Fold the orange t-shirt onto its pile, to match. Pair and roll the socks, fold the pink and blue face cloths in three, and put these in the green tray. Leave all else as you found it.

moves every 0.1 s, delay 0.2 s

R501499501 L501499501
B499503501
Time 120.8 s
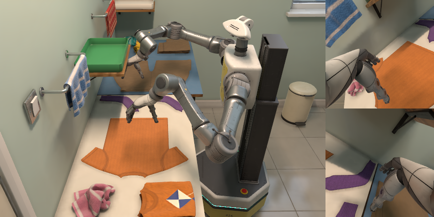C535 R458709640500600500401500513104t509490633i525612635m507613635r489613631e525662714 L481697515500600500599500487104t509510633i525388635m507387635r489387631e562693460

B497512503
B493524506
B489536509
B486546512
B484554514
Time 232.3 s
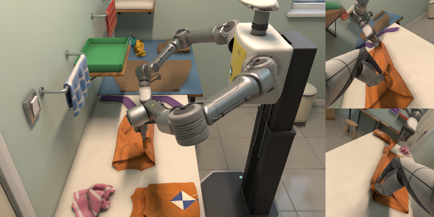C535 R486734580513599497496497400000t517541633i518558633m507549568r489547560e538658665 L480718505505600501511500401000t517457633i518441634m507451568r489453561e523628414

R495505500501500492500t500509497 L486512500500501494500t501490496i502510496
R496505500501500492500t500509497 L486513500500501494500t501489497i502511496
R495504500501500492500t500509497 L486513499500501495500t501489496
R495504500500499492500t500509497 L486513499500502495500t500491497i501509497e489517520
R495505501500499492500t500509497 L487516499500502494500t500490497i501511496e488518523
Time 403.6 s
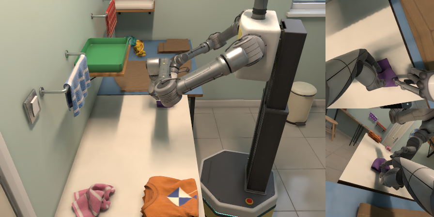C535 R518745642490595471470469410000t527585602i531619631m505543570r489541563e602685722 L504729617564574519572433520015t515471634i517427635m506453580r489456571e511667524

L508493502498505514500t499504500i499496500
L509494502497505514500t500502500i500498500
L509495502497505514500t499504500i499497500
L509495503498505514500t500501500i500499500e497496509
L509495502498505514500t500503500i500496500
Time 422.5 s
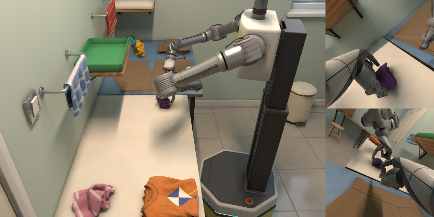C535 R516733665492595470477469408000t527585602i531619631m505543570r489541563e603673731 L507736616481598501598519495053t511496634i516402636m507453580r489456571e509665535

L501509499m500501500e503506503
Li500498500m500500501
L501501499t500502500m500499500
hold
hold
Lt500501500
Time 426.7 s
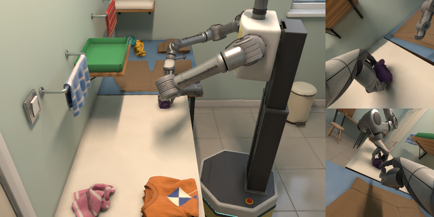C535 R516733665492595470477469408000t527585602i531619631m505543570r489541563e603673731 L507741616476597501597524495027t514479633i516419635m507453574r489456566e511669538

Lt499507501m500500503
Lt499507501
Lt499508501i500499500
Lt499507501i500501500
Lt499507501i500501500
Lt499505500
Lt499500500i500502500
Lt500495500i500506500m500500498r500500498
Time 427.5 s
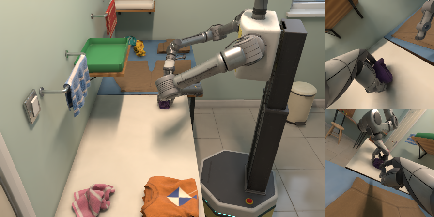C535 R516733665492595470477469408000t527585602i531619631m505543570r489541563e603673731 L507741616476597501597524495031t513481634i516415635m507453580r489456571e511669538

Lt500494499i500507499m500500496r500500497
L501502499t500494499r500500497
Lt500496500i500503500m500500497r500500497
Lm500500497r500500497
Lt499500500
L500501498t499501500i500499500m500500501r500500501
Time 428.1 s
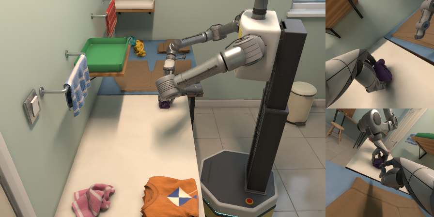C535 R516733665492595470477469408000t527585602i531619631m505543570r489541563e603673731 L507742616476597501597524495022t514475633i516422635m507453576r489456567e511670538

Li500499500m500500504r500500504
Lt500502501m500500506r500500506
Lt500500501i500502500
Lr500500502
L500502499500500500500t500495499i501506499m500500498r500500498
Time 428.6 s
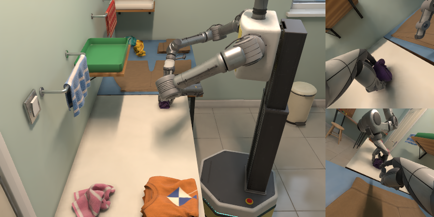C535 R516733665492595470477469408000t527585602i531619631m505543570r489541563e603673731 L507742616476597501597524495022t514475633i516421635m507453578r489456569e511670538

Lt500494499i500507499m500500496r500500497
Lt500494499r500500497
Lt500496500i500504500m500500497r500500497
Lt500496500i501504500m500500497r500500497
Lt500496500m500500497r500500497
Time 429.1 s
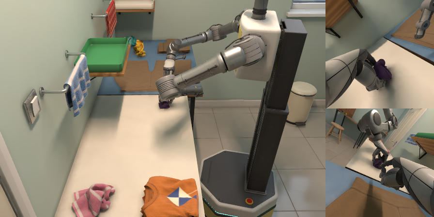C535 R516733665492595470477469408000t527585602i531619631m505543570r489541563e603673731 L507742616476597501597524495014t515470633i516427634m507453576r489456568e511670538

Lt500496499i500505499m500500497r500500497
Lt500496499i500505499m500500497r500499497
L501501499t500496499m500499497
Lr500499498
Lr500499499
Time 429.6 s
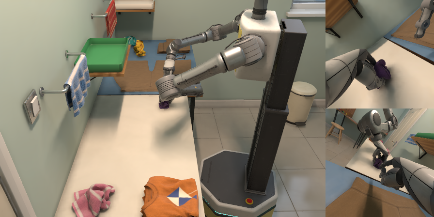C535 R516733665492595470477469408000t527585602i531619631m505543570r489541563e603673731 L507742616476597501597524495008t516466633i517431634m507453571r489456563e511670538

Lt499498500
Li500503500
hold
Lt499497500i500504500
Lt500497500
L500497498t500496500i501505499
L500487498500501501500t500496499i501506498
L500477498500501502500t500496499e494488499
L500472499500501503500t500496499i500505499e493485500
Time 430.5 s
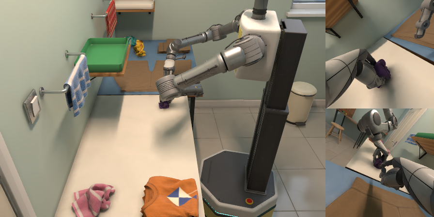C535 R516733665492595470477469408000t527585602i531619631m505543570r489541563e603673731 L507741615476597501597524495006t516464634i517432635m507452569r489454562e511670537

L499471499500501503500t500496499e493484499
L494467499500502502500t500497499e491480495
L489464498500502501500t500496499e489475492
L487462498500503501500t500496499e489472491
L487462498501503501500t500496499e491472490
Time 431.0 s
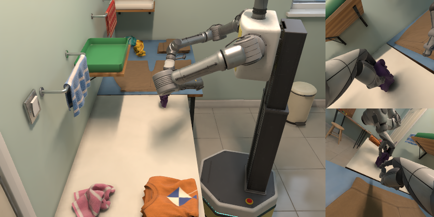C535 R516733665492595470477468408000t527585602i531619631m505543570r489541563e603673731 L505726615472596502596528492004t516463633i517433635m507452569r489454562e508662536

L488462498500503501500t500496499i501505499e492472490
L488462498500503501500t500496499e493471491
L487462499500503501500t500496499e493470490
L487462498500503501500t500497500e495472490
L488462498500502501500t500498500i500504499m500500501e496473490
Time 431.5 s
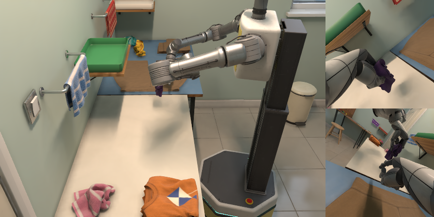C535 R516733665492595470477468408000t527585602i531619631m505543570r489541563e603673731 L498706615471596504595530487004t516462633i517433635m507452569r489454562e503647531

L488462498501502501500t500498500i500503500r500500501e497472489
L489462497501502502500t500499500i500502500m500500503r500501502e498473489
L490462495500502502500m500500503r500501503e499474488
L492462494500502502500m500500504r500501503e500474488
L491462494501502502500m500501504r500501503e501472486
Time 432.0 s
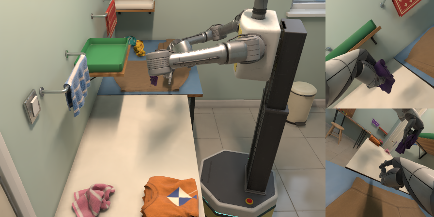C535 R516733665492595470477468408000t527585602i531619631m505543570r489541563e603673731 L491687614469595506593532483005t516464634i517433636m507452571r489455564e501632526

L491462495501502502500t500499500i500502500
L491462495500502501500m500500503r500500502
L492462495500502501500r500500502
L492462494500502502500m500500502r500500502e505473487
L491462494501502502500
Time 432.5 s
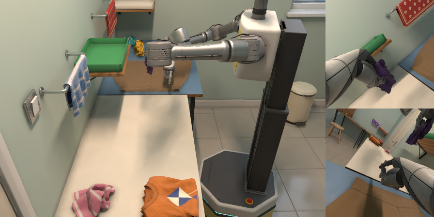C535 R516733665492595470477469408000t527585602i531619631m505543570r489541563e603673731 L486667612467594508592534479006t516465634i517432636m507453576r489456567e501618519

L491462495501502502500m500500502r500500501
L492462495501502502500
L490463494500502502500e507479487
L485470492500501503500e507483487
L480475491501500504500e506490486
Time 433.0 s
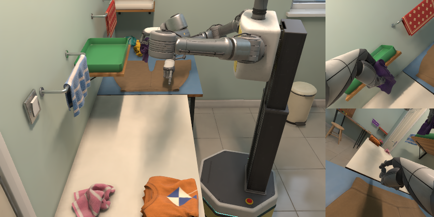C535 R516733665492595470477469408000t527585602i531619631m505543570r489541563e603673731 L481647610464593510590537476006t516465634i517432636m507453578r489456569e504606512

L478478490502500504500r500500501e506495487
L477478491502500504500e506494488
L478478491501500504500
L477480491501500504500
L473488493
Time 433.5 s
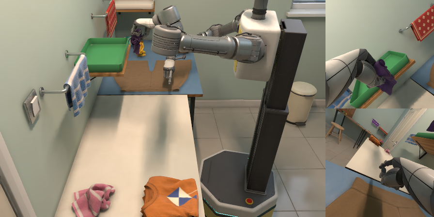C535 R516733665492595470477469408000t527585602i531619631m505543570r489541563e603673731 L469635606459590511587543477006t516465634i517432636m507453578r489456570e508599505

L468495495
L465498495
L465498495e498504502
L466498495e498502503
L466498496
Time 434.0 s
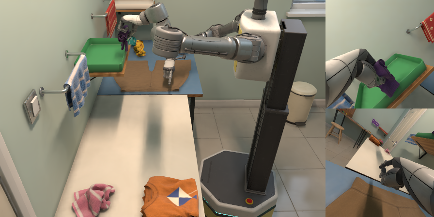C535 R516733665492595470477469408000t527585602i531619631m505543570r489541563e603673731 L453630604457589512586545477006t516465634i517432636m507453578r489456570e509600502

L466498496
L466498496
L466499496
L467500496e495504511
L470504497500500500500
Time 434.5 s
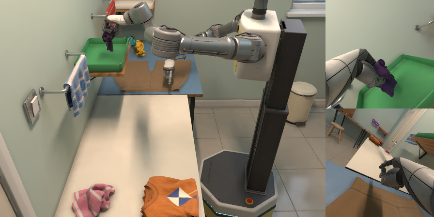C535 R516733665492595470477469408000t527585602i531619631m505543570r489541563e603673731 L434629602457589512586545477006t516465634i517432636m507453578r489456570e508601504

L473508499
L474512499500500499500
L474512499500500499500
L474511498500500499500
L477510499
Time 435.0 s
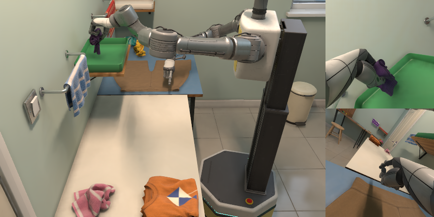C535 R516733665492595470477469408000t527585602i531619631m505543570r489541563e603673731 L418633601458590512587543476006t516465634i517432636m507453578r489456570e505604510

L487505499
hold
hold
hold
hold
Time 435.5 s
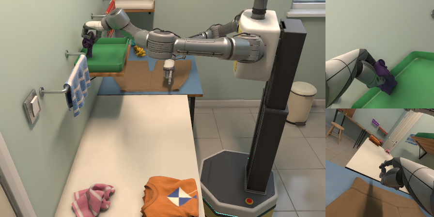C535 R516733665492595470477469408000t527585602i531619631m505543570r489541563e603673731 L410637601459591511587543476006t516465634i517432636m507453578r489456570e503607514

L501500499
hold
hold
hold
hold
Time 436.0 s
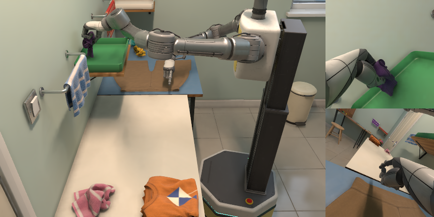C535 R516733665492595470477469408000t527585602i531619631m505543570r489541563e603673731 L410637601459590511587543476006t516465634i517432636m507453578r489456570e503607514

hold
hold
hold
hold
L502502499500498499500e499498506
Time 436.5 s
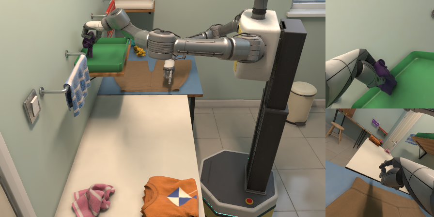C535 R516733665492595470477469408000t527585602i531619631m505543570r489541563e603673731 L410637601459590511587543476006t516465634i517432636m507453578r489456570e503607514

L502505499500497499500i500503500m499500502r500500501
L502506500499497499500t501495499i501507498m499500501
L503507500499497498500t501492498i502510497m500500497r500500497
L506506499500497498500t501492498
L508505498500498498500t501492498m500500497
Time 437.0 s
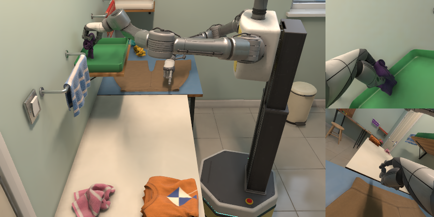C535 R516733665492595470477469408000t527585602i531619631m505543570r489541563e603673731 L410639601460591509589541479004t516464634i517434636m506453579r489456571e503607515

L510504498499498498500t501493498m500500497r500500497
L510504498499498498500t501493498m500500497r500500497
L510504498499498498500t501493498m500500497
L509504498500499497500t500493498m500500497r500499497
L508505498500499496500t500493498m500500497
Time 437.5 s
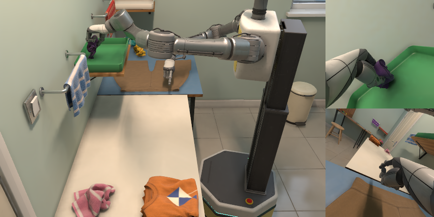C535 R516733665492595470477469408000t527585602i531619631m505543570r489541563e603673731 L414642601463593507591538483002t516463634i518435635m507453574r489456565e503607515

L507506498499498496500t500493498m500499497r500499498
L507507499499498496500t500493498r500499498
L507507499499499496500t500493498
L506506498499499496500t500493498
L506506498500498496500t500493498
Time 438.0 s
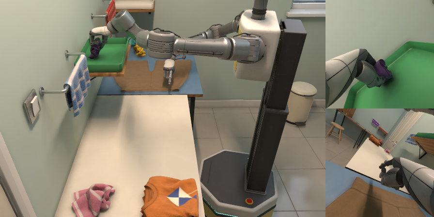C535 R516733665492595470477469408000t527585602i531619631m505543570r489541563e603673731 L418646600469595505594531485003t516463634i518435635m507452570r489454562e503607515

L505507499500498495500t500493498
L503509500499498495500t500493498
L502509500499498494500t500493498
L501508500499498494500t500493498e498498511
L498505499500498496500t500493498
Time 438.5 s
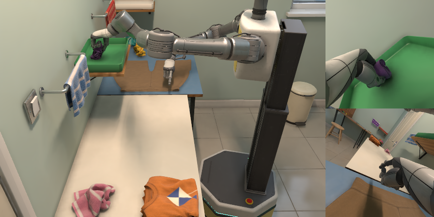C535 R516733665492595470477469408000t527585602i531619631m505543570r489541563e603673731 L420651600477597503597523488003t516463634i518435635m507452570r489454561e503608517

L494503499500498498500t500493498
L492503499t500493498
L492502500500499500500t500493498
L495502499t500493498
L498501499t500493498
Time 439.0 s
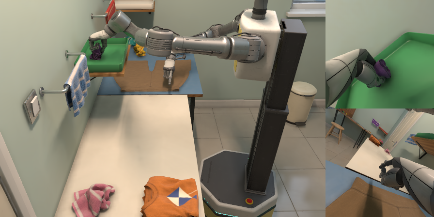C535 R516733665492595470477469408000t527585602i531619631m505543570r489541563e603673731 L418653600483598502598517491003t516463634i518436635m507452570r489454561e502607521

Lt500493498
Lt500493498
Lt500493498
Lt500493498
Lt500493498
Lt500493498
Lt500493498
Lt500493498
Lt500493498
Lt500493498
Lt500493498
Lt500493498
Lt500493498
Lt500493498
Lt500493498
Lt500493498
Lt500493498
Lt500493498
Lt500493498
Lt500493498
Lt500493498
Lt500493498
Lt500494499i500506499m500500501r500500502
L500501499t500498499i500502499m500502504r500501505
L499501499t499503500i499498500m500503506r500503507
L499501498500500499500t500501500i500499500m500500508r500502507
L499500498t499504500i499496500m500499506r500501505
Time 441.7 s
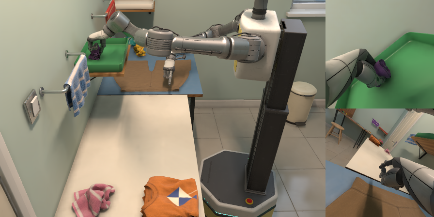C535 R516733665492595470477469408000t527585602i531619631m505543570r489541563e603673731 L416653600482598502598518491003t516463634i517435636m507453571r489455564e502608522

Lt500502500i500498500m500498505
L500499499t499505500i499495500m499499504
L500499499500500501500t499503500i499497500
L500499499t499505500i499494500
L500499499500500501500t500501500i499497500
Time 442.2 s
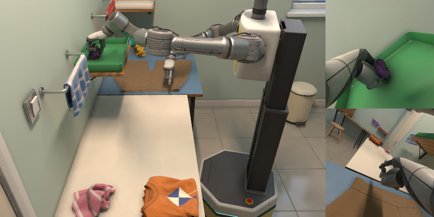C535 R516733665492595470477469408000t527585602i531619631m505543570r489541563e603673731 L416654600483599502598517491011t515468634i517430635m507453580r489457571e502608523

L500499498500500501500t499503500i499494500
L500499498500500501500t500501500i500497500
L501499499500500502500t499504500i500495500m500501499
L502498499i500501500
L502498499500500502500t499505500i500498500
